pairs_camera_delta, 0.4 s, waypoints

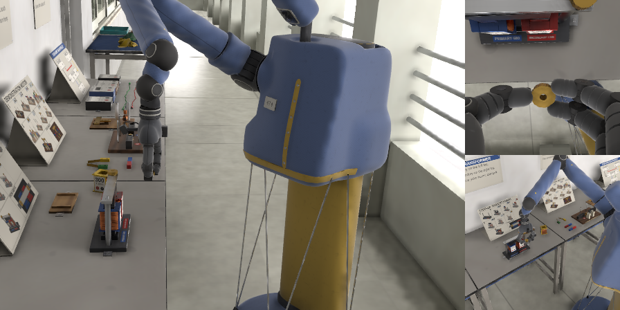R -241 60 1668, -4 94 33, -3 -33 94, 19, tips 0 -23 159, 15 19 160, -15 17 160. Base. Camera 780, 4 -94 -33

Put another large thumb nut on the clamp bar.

position x=-26 y=+6 z=-31 rotation rx=+1.0 ry=-24.8 rz=-8.8 grip=-15 thumb thumb_x=+0 thumb_y=+7 thumb_z=-3 index index_x=+0 index_y=-7 index_z=-3 middle middle_x=+0 middle_y=-4 middle_z=-2 | base forward=+0 left=+0 turn_left=+0.0
